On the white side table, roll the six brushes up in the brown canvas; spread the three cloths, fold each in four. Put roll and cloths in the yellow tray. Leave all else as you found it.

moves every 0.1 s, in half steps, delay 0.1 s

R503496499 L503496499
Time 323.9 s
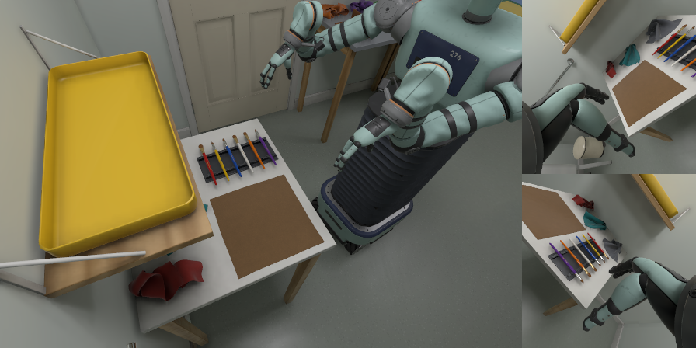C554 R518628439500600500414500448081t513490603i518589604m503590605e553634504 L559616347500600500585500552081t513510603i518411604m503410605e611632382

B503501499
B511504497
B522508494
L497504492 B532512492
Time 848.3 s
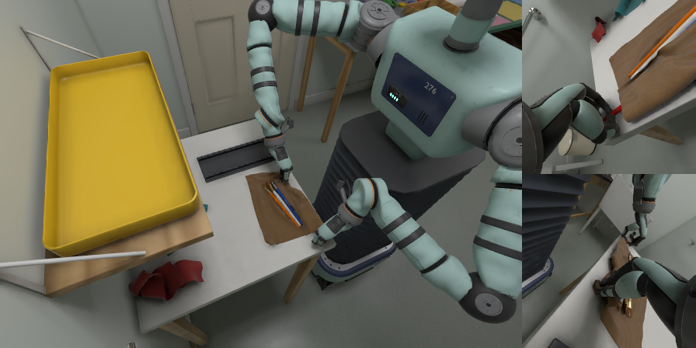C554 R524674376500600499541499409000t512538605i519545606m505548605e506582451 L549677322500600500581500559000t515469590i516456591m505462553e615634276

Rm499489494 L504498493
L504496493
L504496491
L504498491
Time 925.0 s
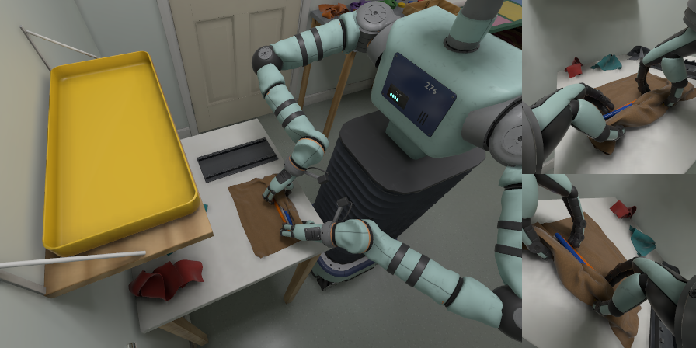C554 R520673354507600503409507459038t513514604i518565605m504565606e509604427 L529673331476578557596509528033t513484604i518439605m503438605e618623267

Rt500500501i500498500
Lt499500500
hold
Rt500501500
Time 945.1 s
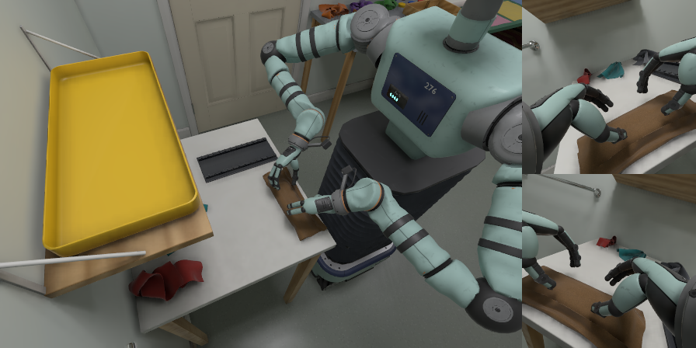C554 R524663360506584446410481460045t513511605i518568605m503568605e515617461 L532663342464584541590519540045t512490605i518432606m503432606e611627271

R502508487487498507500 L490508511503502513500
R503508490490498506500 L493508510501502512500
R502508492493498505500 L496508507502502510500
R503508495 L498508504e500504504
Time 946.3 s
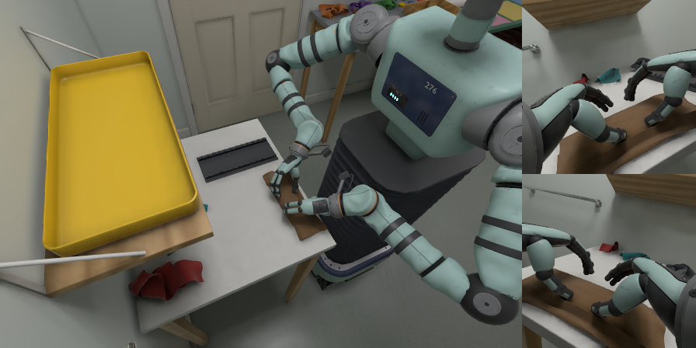C554 R525669356503579438412472461045t513511605i518568605m503568605e520625461 L530669345456579543588528539045t512490605i518432606m503432606e614633275

R510500503497500505500 L510500503498500504500
R510500503497500505500 L509500504496500507500
R511500505497500505500e504506500 L511500505496500507500
R511500505498500508500e504506500 L511500505496500507500
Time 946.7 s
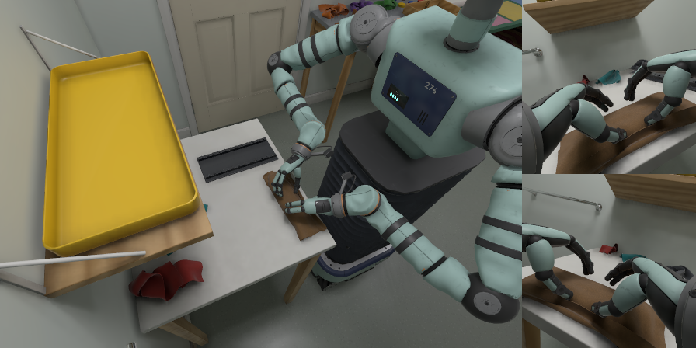C554 R527669357500578437413469461045t513511605i518568605m503568605e521627461 L532669345453578542587532538045t512490605i518432606m503432606e616635276

R511500505497500510500e508510502 L511500505496500509500
R513500506496500509500 L512500504496500509500
R513500509497502510500 L514500503496500509500
R512500508496502512500 L514500503493498510500
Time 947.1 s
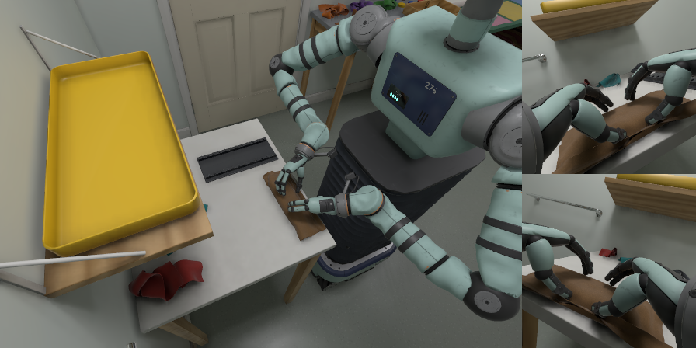C554 R529670358495576435416462462045t513511605i518568605m503568605e523629462 L534670346448576539585538537045t512490605i518432606m503432606e619637277

R512500508497500510500 L514500503494498508500
R512500508499500506500 L513500504497500505500
R512500508 L513500504
R512500508 L514500503
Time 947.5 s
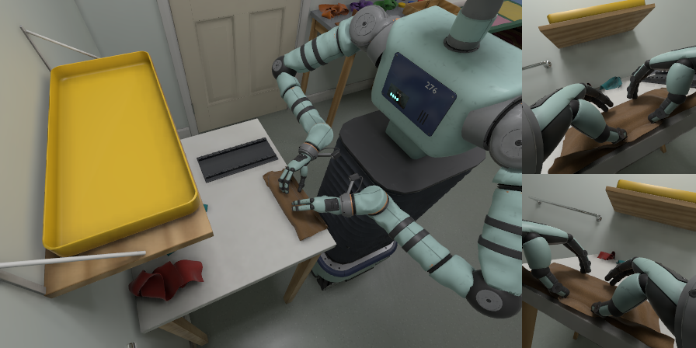C554 R531670360490575434418456463045t513511605i518568605m503568605e526631464 L537670347444575536582544536045t512490605i518432606m503432606e623639279

R511500510 L514500503
R511498510 L514498503
R510498507 L512498504e501498498
R506498505 L508498502
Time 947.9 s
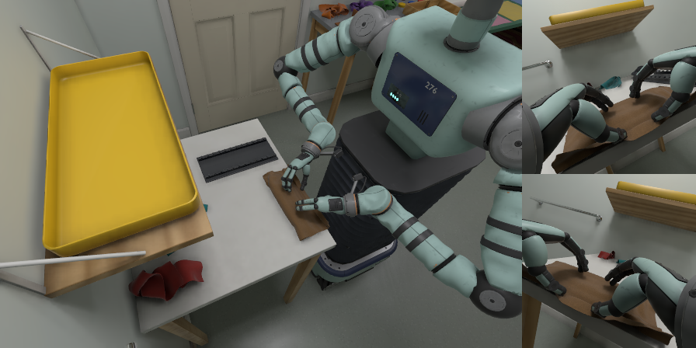C554 R533671362490575434418456463045t513511605i518568605m503568605e527632465 L540671347444575536582544536045t512490605i518432606m503432606e625639279

R504498502 L504498500
hold
hold
hold
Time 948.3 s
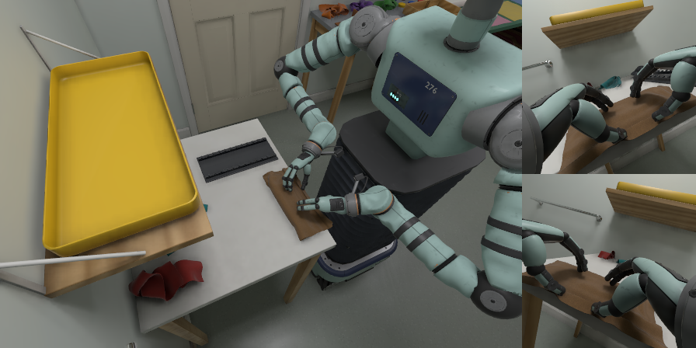C554 R534671362490575434418456463045t513511604i518568605m503568605e528633466 L540671347444575537582544536045t513489605i518432606m503432606e625639278

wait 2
R504498502499500502500t500498500i500501500m500501500 L504498502499500502500t500501500i500499500m500499500
R507498504498500504500e498500499 L505498503498500504500
R507498504498500504500 L508498502497500505500t500502500
R507500504497500505500t500496500i500502500m500502500 L508500502497500505500t500503500i500498500m500498500
R505500503496500507500i500503500m500503500 L505502503497498505500t500504500i500497500m500497500
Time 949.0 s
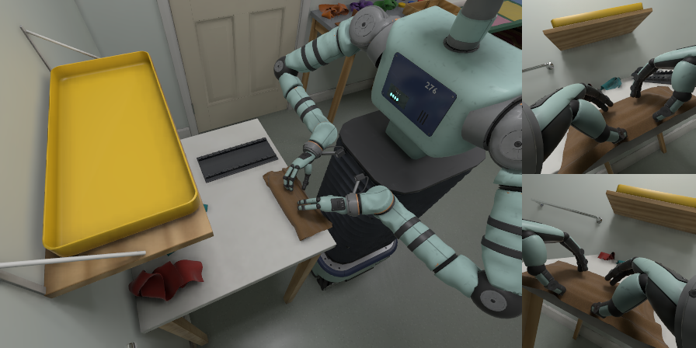C554 R534671362488574434419455464046t513510604i518568605m503569605e528633466 L541671347442574536581546536046t513490605i518432606m503431606e626640279

R504500502498500508500t500498500 L504500504495498506500t500502500
R504502502498502508500 L504500502494500508500
R504502502497502510500t500498500i500503500m500502500 L504502502494500508500t500502500i500497500m500497500
R504502500497500510500t500496500i500504500m500504500 L504502502496498509500t500504500i500496500m500496500
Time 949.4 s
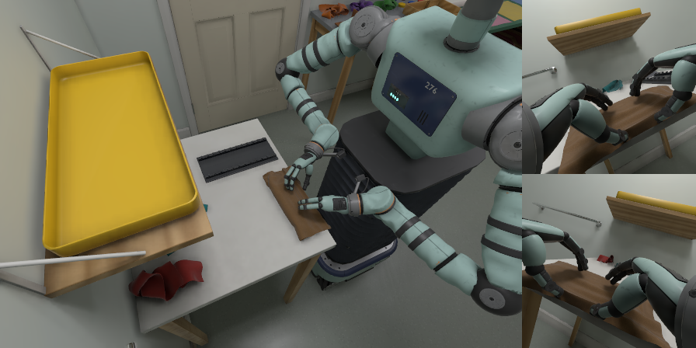C554 R535671363484572432421449465052t513507604i518571605m503572605e530635466 L542671348439572533579551535052t513493605i518429606m503428606e628641280

R504502500497500510500t500496500i500504500 L502502501496498509500t500504500i500496500
R502504501496502512500 L502504501495500511500
R502504501496502512500 L502504501493500510500
R502502501498500508500 L502502501495498506500
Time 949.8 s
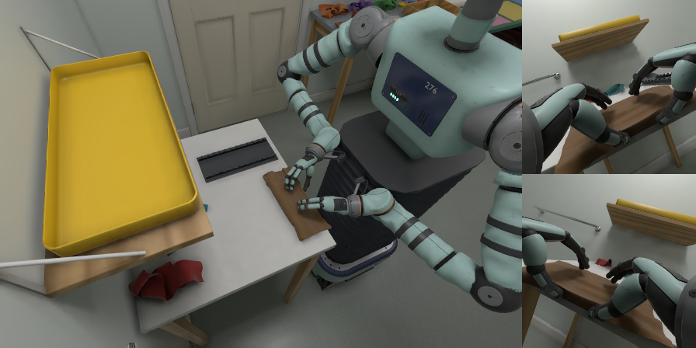C554 R535673363477569431426442467059t513504605i518575605m503575605e532637465 L542673348433569529574558533059t513496605i518425606m503425606e629643282

R502502501499500506500t500497500i500503500m500503500 L502502501497498505500t500504500i500497500m500497500
R504498500t500496500i500504500m500504500 L504498500499500502500i500496500m500496500
R508496502502500501500 L509496500498500499500t500504500
R510494503504500500500 L513492497497500496500e500492491
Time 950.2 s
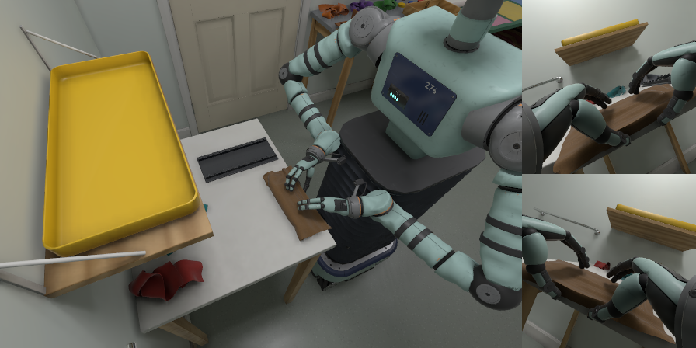C554 R535673363474567430428438467064t513501605i518578605m503577605e533638465 L542673348431567527572561532064t513499605i518422606m503422606e630644283

R512492504505500498500 L516492495497500496500e502488487
R513490502505500498500 L516492495498500495500
R509490500505500498500t500497500i500503500m500503500e494496495 L513490493496500494500t500503500i500496500m500496500
R504488497507500495500t500494500i500506500m500507500 L506488492497502492500t500506500i500494500m500493500
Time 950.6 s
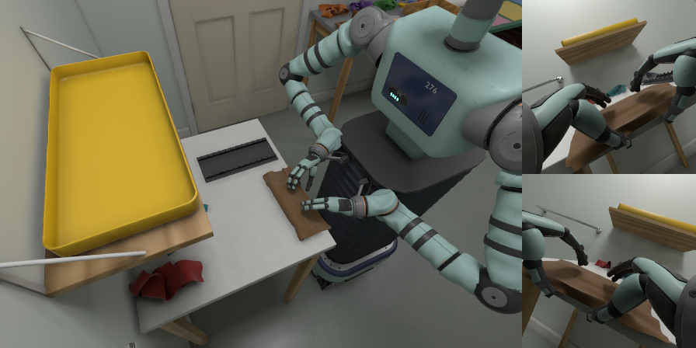C554 R538672363475570433428440465067t513499604i518579605m503579605e533638465 L545672346433570526574560531068t513501605i518421606m503421606e631642281

R497486496510500494500 L501488489497502487500
R495486493515500492500i500503500 L496484487497500483500
R491484491518498487500 L492482485499500479500
R487480489519498485500 L489482486499500475500
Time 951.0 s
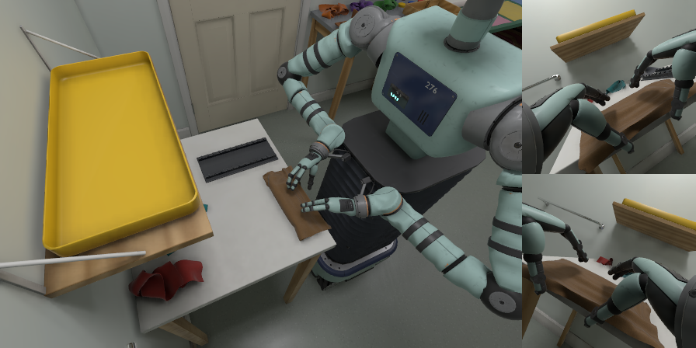C554 R537670362478576439425447461080t512493604i518585605m503586605e531637463 L545670344440576525580553529080t513507604i518415605m503414606e630639278

R486480488521498484500e471478477 L487482485497502474500
R484480487522500482500e467474472 L487480485498502472500
R485480486521500484500 L486480484498500472500
R486482488521498486500 L487482487497500474500
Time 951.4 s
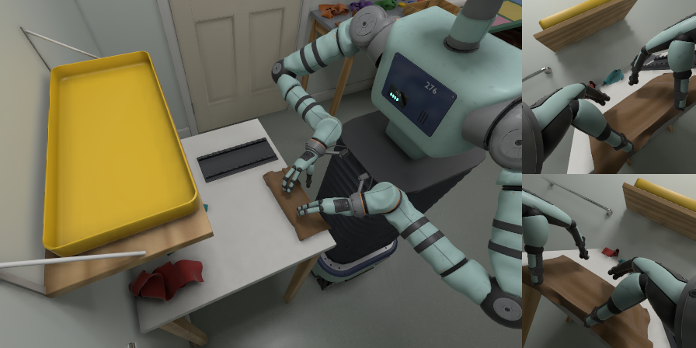C554 R534667360489587452420464453080t513493604i518585605m503586605e525632459 L543667340456587524589537528080t513507604i518415606m503414606e623633273

R487484491519498485500 L487484489498502477500
R490486493515500487500 L491486491498500481500
R492488494511500492500 L493488492498500486500e471476490
hold
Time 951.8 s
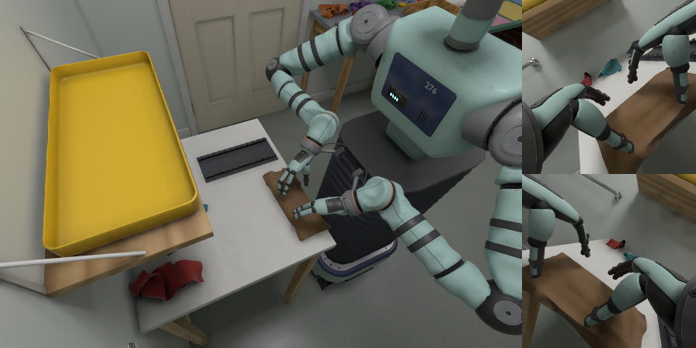C554 R531664358499593464417480448080t513493604i518585605m503586605e520627454 L541664337472593523594521527080t513507604i518415606m503414606e616628271

R500496500501500498500 L500496500499500497500
R502496501
L501496503
Rt500501500m500499500 Lt500499501m500501500
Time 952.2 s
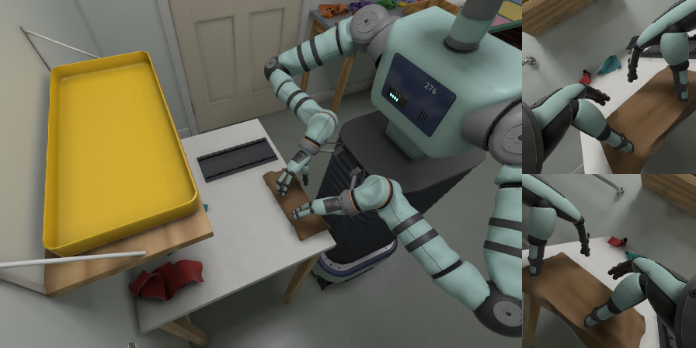C554 R531664357502594466417483447080t513493604i518585605m503586605e519626453 L540664337476594523595518527080t513507604i518415606m503414606e613626270

R497500501503502499500i500499500 L498500499501500498500t500496501m501500500
R492502498504502497500 L495502497501498494500t500490502i500504501m500502500
R490504497504502496500 L491502496502498492500t500499500i500499500m500499500
R487504498507502495500 L489504495500498491500t500496501i500502501m500502500
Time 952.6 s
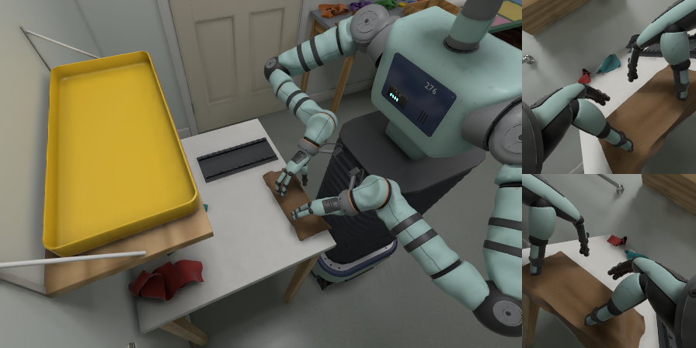C554 R530664357502595468416484448078t513494604i518584605m503585605e518626452 L539664336478595523595515528076t513503605i518415606m504414606e612626270

R486506497508500493500 L491506496500498491500t500505499i500499500m500500499
R488508496508500493500 L491508496500498491500
R490508497505502494500 L491508496500500491500i500498499
R492506498504502496500e493490492 L494508499499500493500i500499499
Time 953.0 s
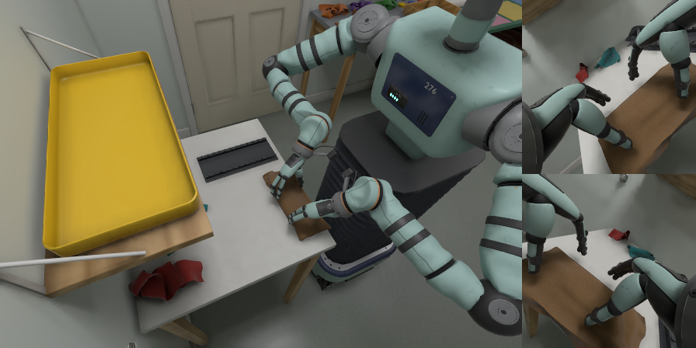C554 R527667356507596473415492448078t513494604i518584605m503585605e517624450 L537666335484596523595509529076t513504605i518417606m503415605e609624270

R496508498504500496500 L497508501500500496500
R500510500504500497500 L498508499500500496500
R500510500504500497500 L500510500500500496500
R500512500504498497500 L499512502500502496500
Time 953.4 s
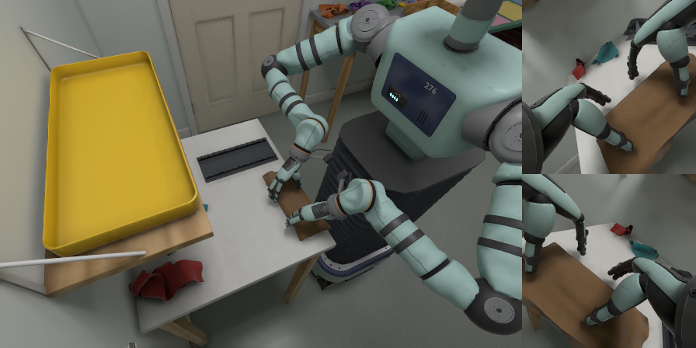C554 R526669356510597476414496448078t513494604i518584605m503585605e516623449 L536669335489597523596504529076t513506605i518419607m503415605e608624271

R499512502504498497500 L500512500500502496500
R499510502503498499500 L500510500
R502506501 L502508501499500497500
R502504501501500498500 L502504501
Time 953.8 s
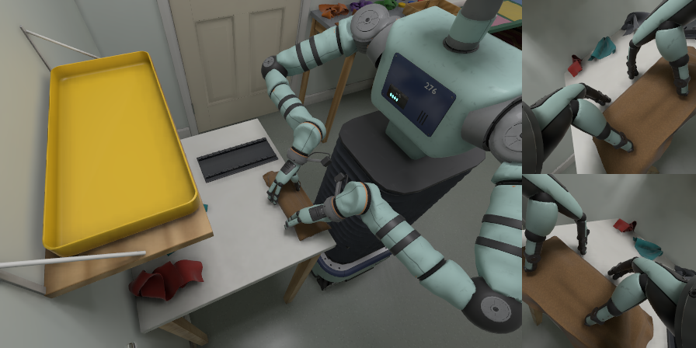C554 R525672356512597479415499447078t513494604i518584605m503585605e516623449 L536672335492597524596501528076t513506605i518419607m503415605e607625271

hold
L502500501500502500500
R502498501
hold
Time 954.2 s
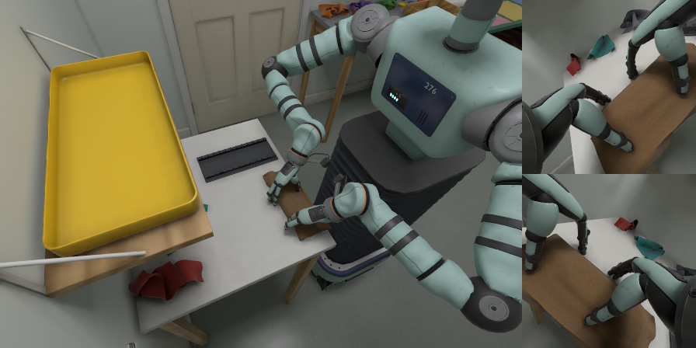C554 R525673356513597479415500447078t513494604i518584605m503585605e516624448 L536673335493597523596500528076t513506605i518419607m503415605e607625271

Rt500503500i500497500m500497500 Lt500498500m500504501
Rt500509500i500492500m500491500 Lt500493500i500502499m500510501
R502498501501498503500t500512500i500488500m500487500 Lt500489500i500506499m500513501
Rt500511500i500489500m500488500 L501496503498500499500t500490500m500512500
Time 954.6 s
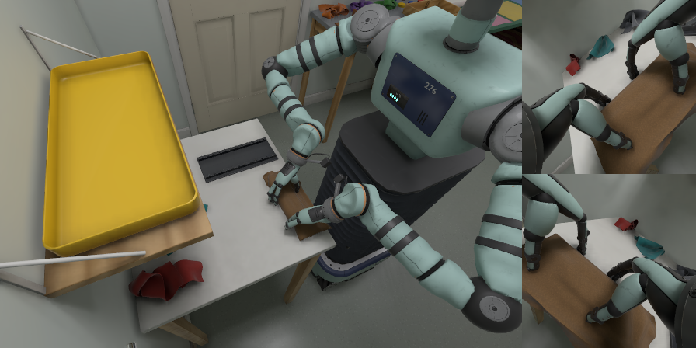C554 R525673356513597479415500447067t513500605i518579606m503580605e517624448 L536673334493597523596500527068t513501605i518421607m503420605e607625271

Rt500511500i500489500m500488500 L501498503497500501500t500491500i500502498m500512500
R502498501501498503500t500512500i500489500m500488500 L500498500497502501500t500490500i500505499m500512500
Rt500512500i500489500m500488500 Lt500491500i500509500m500512500
R502498501501498503500t500511500i500488500m500488500 L501498503497502501500t500491500i500510500m500513500
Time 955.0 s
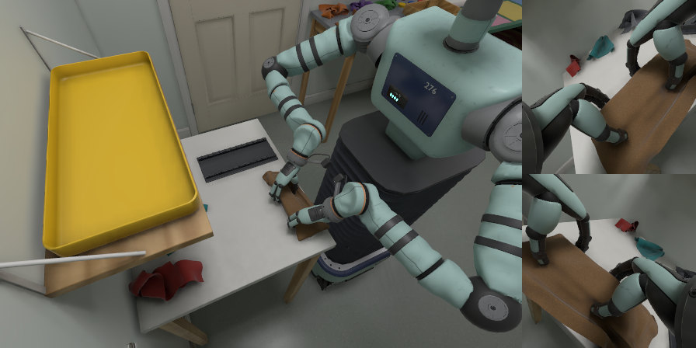C554 R525673356511597480416499446042t513511605i518567606m503565605e516624448 L536673334493597522596501527046t513490605i517427606m503435606e607625272

R502498501501498503500t500500499i500487500m500488500 Lt500491499i500510499m500513499
R502498501501498503500t500501500i500497500m500499500 L502498501497502501500t500490499i500512499m500506499
R502498501501498503500t500507499i500495499m500499500 L502498501t500489500i500513500m500506500
R502498501501498503500m500500499 L502498501498502499500t500489500i500511500m500504500
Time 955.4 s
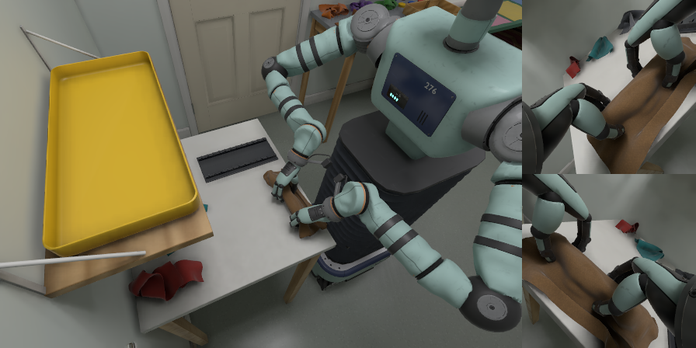C554 R525673356510598481417498444030t513514605i518558606m503555605e516624448 L536673334493598520597502525025t513481605i517441605m503446605e606625272

R502498501501498503500 L501498503497504501500t500497499i500501499m500504499
R502498501501498503500t500505499i500497499m500498499 L501498503497504501500t500494498i500503499m500507499
R502498501501496503500t500505499 L502498501498502499500t500493498i500503499m500507499
R502498501501496503500i500497499 L502498501498502499500
